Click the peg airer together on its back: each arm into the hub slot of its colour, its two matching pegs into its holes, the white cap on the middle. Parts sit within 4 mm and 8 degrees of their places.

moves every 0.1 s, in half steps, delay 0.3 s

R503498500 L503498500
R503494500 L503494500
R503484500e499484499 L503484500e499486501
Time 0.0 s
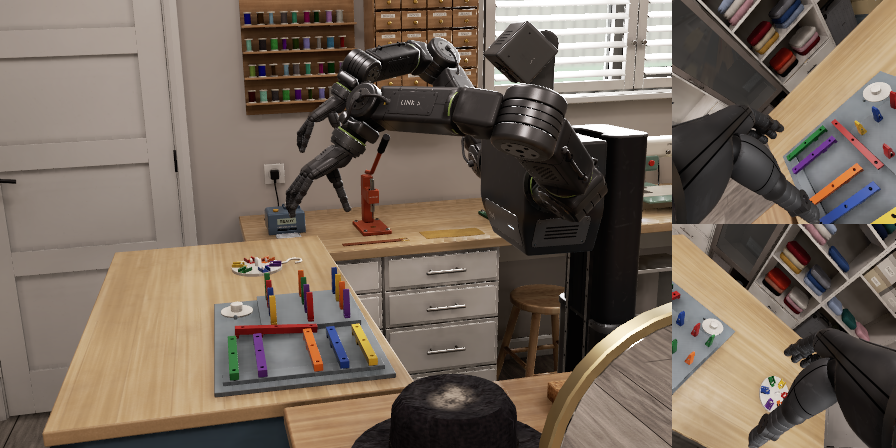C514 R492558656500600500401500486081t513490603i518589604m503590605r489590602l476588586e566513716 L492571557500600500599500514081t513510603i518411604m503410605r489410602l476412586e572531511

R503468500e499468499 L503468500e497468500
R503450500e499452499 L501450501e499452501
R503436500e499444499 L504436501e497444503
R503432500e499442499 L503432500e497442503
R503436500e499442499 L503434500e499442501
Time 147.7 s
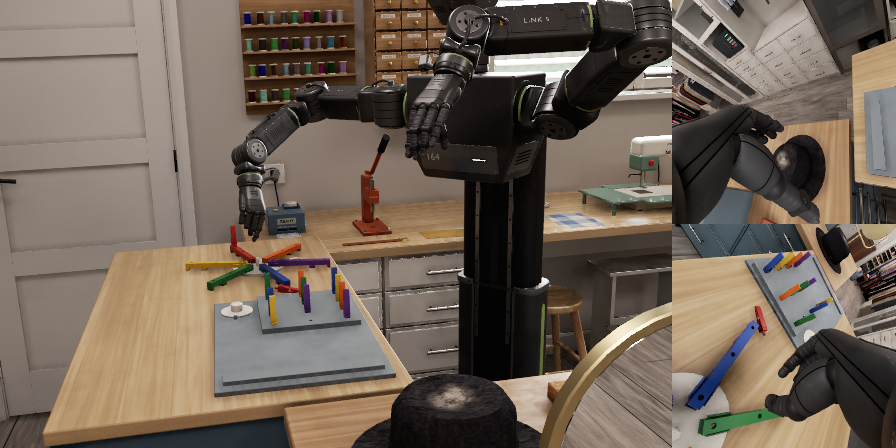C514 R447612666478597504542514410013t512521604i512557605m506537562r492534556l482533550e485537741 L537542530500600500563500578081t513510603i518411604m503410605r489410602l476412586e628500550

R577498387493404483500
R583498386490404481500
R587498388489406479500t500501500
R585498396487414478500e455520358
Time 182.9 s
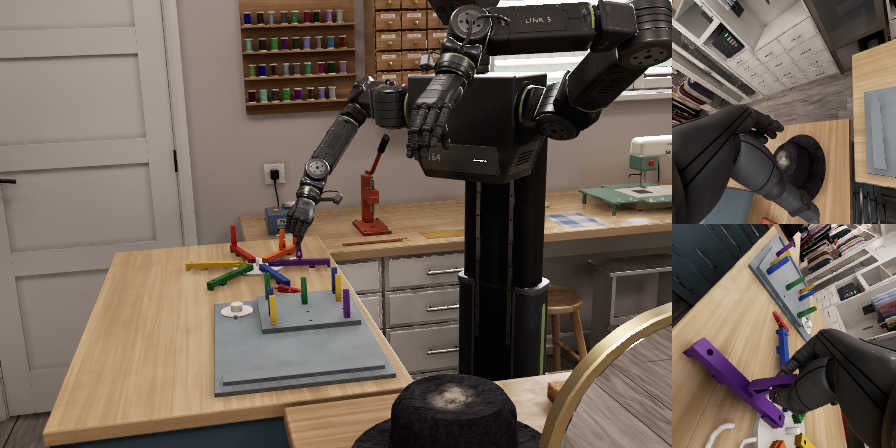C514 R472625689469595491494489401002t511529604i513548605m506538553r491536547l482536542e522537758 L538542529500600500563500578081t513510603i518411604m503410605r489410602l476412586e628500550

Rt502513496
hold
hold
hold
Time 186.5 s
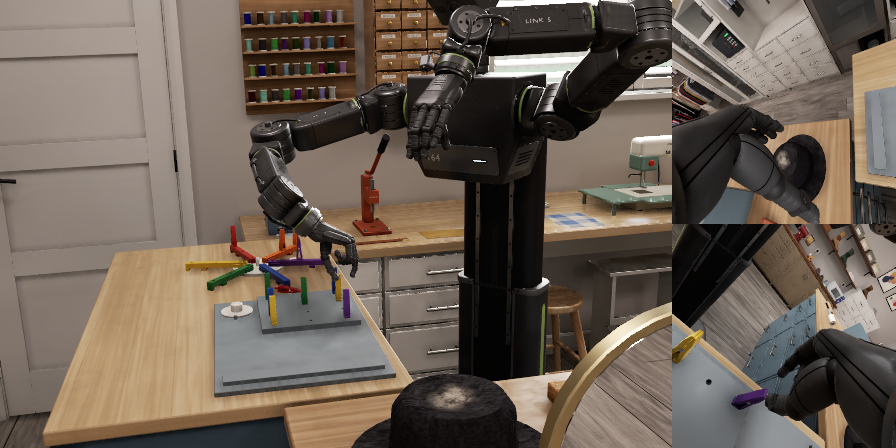C514 R502613588515598485598487515012t512522604i513557605m506537562r491533555l482533550e462555661 L538542529500600500563500578081t513510603i518411604m503410605r489410602l476412586e629500550

hold
R501500501
R501500501
hold
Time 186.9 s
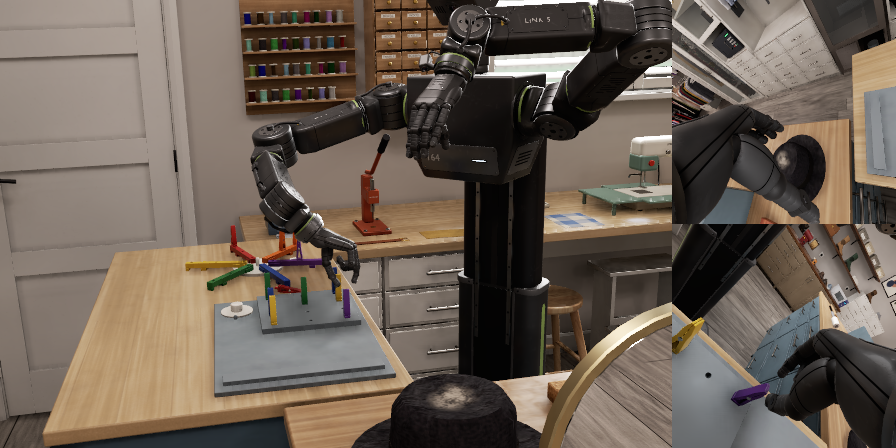C514 R502616587515598484598487517012t512522604i513557605m506537562r491533555l482533550e464556658 L538542529500600500563500578081t513510603i518411604m503410605r489410602l476412586e629500550

R500508503
R500524503
R500536503
R500540503e508516491
R501538501e509516487
R500532503e507510490
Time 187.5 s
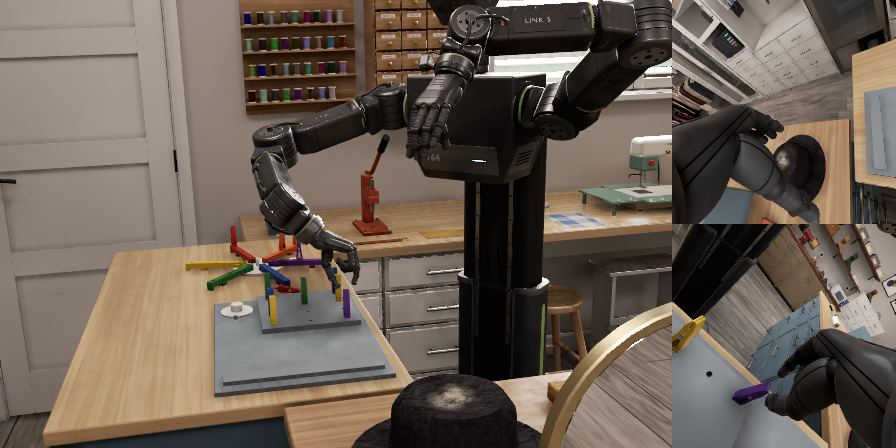C514 R502617587515598484598487517012t512522604i513557605m506537562r491533555l482533550e464557658 L538542529500600500563500578081t513510603i518411604m503410605r489410602l476412586e629500550

R500522503
hold
hold
R503500503
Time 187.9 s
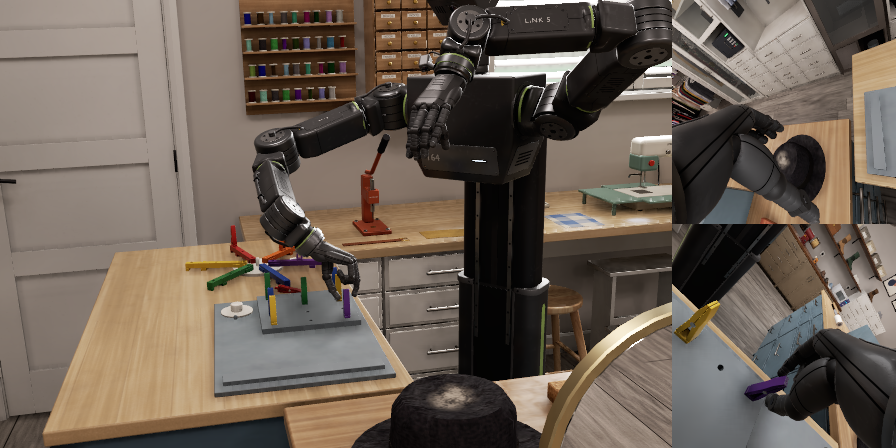C514 R502623587515598485598487517012t512522604i513557605m506537562r491533555l482533550e465560657 L537542529500600500563500578081t513510603i518411604m503410605r489410602l476412586e629500550

hold
hold
R500500503t500502500i499497500
R500502503t500505500i500495500
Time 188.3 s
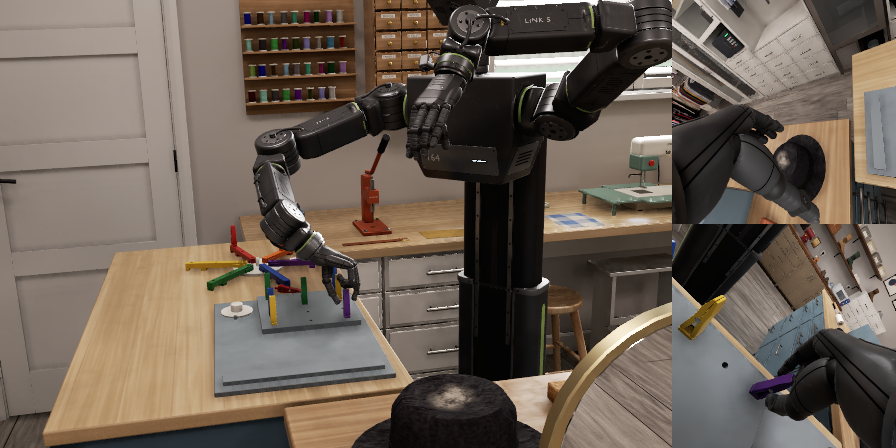C514 R502625587515598484598487517012t512522604i513557605m506537562r491533555l482533550e465560657 L537542529500600500563500578081t513510603i518411604m503410605r489410602l476412586e629500550

Ri500495500
R501502501t500504500i500495500
Rt500504500i500495500
R503498503t500504500i501495500
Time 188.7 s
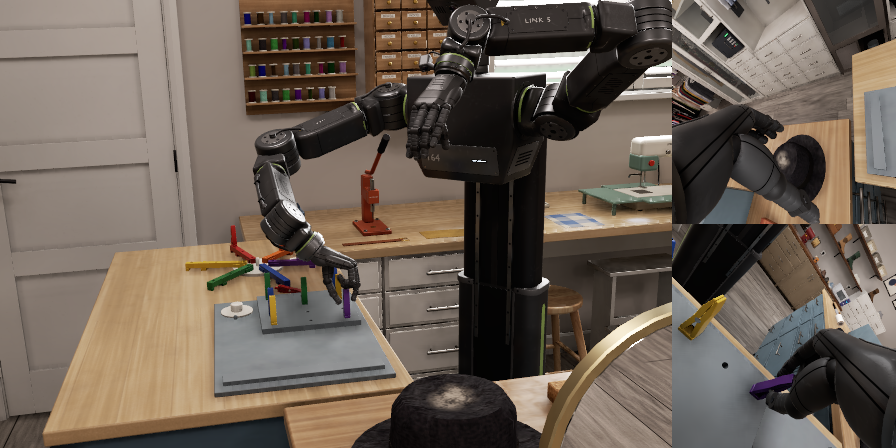C514 R502625587515598484598487517008t512525604i513553605m506537562r491533555l482533550e465560657 L538542529500600500563500578081t513510603i518411604m503410605r489410602l476412586e629500550

Rt500504500i500499500
R500494503t501503499i501495498
R500488503t501508497i501490496m500500499r500501498l500500499
R500474503t501511496i502486495m500500497r500500497l501500498
